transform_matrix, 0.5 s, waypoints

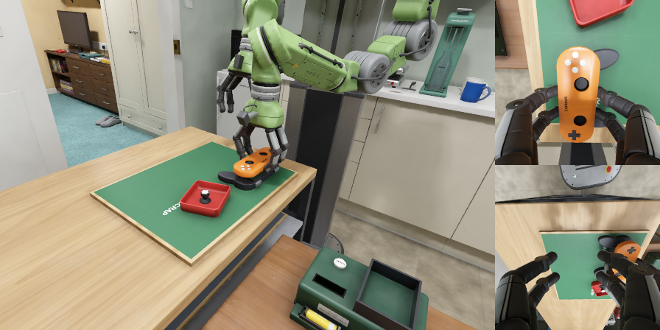R 343 -141 130, 27 -4 -96, 13 99 0, 60, tips 18 -38 146, 18 38 146, -18 38 146, -18 -38 147. L 435 -29 54, 0 0 -100, -13 -99 0, 49, tips 18 32 146, 18 -33 146, -18 -33 146, -18 33 146. Base. Camera 970 197 346, -80 -38 -47, -46 89 6
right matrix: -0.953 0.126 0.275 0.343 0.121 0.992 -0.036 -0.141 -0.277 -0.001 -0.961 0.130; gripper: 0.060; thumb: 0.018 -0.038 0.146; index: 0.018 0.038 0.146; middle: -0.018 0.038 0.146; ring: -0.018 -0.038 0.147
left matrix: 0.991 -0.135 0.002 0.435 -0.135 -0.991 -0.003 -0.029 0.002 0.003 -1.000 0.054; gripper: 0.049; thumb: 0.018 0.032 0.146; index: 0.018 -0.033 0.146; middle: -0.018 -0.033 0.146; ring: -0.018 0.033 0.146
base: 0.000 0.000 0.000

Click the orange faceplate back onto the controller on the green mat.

right matrix: -0.953 0.126 0.275 0.343 0.121 0.992 -0.036 -0.140 -0.277 -0.001 -0.961 0.129; ring: -0.018 -0.038 0.146
left matrix: 0.991 -0.135 0.002 0.435 -0.135 -0.991 -0.004 -0.029 0.002 0.004 -1.000 0.044; gripper: 0.034; thumb: 0.018 0.003 0.136; index: 0.018 0.009 0.129; middle: -0.018 0.009 0.128; ring: -0.018 -0.009 0.129
